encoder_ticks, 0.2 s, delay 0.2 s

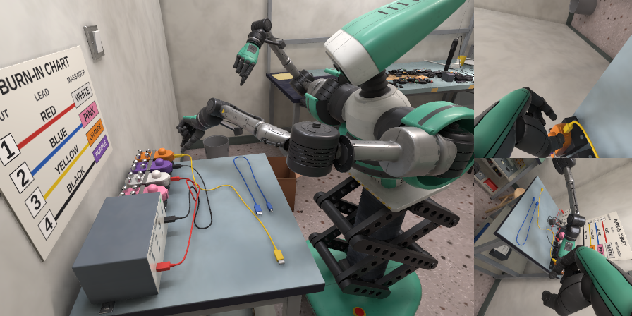R joints 148 104 -81 115 121 -96 -53, 376 -401 242, 40 -14 -91, 34 94 1, 11, tips 15 28 124, 15 66 126, 7 43 74, -10 40 66, -21 39 59. L joints 114 -3 -92 68 69 -42 -22, 639 -230 84, 68 0 -74, 0 100 0, 13, tips 15 -27 125, 15 -67 126, 6 -43 74, -10 -40 66, -22 -40 59. Torso joints 120. Base. Camera 637 606 489, -19 -85 -49, -97 24 -4
3735,3231,1123,3358,3427,958,1440,11,15,28,124,15,66,126,7,43,74,-10,40,66,-21,39,59,3344,2013,1000,2820,2835,1573,1801,13,15,-27,125,15,-67,126,6,-43,74,-10,-40,66,-22,-40,59,120,0,0,2048

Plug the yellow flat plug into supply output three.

3735,3231,1124,3359,3427,957,1441,11,15,28,124,15,66,126,7,43,74,-10,40,66,-21,39,59,3384,2093,1003,3041,2662,1388,2118,15,15,-25,125,15,-68,126,6,-43,74,-10,-40,65,-21,-39,59,120,0,0,2048
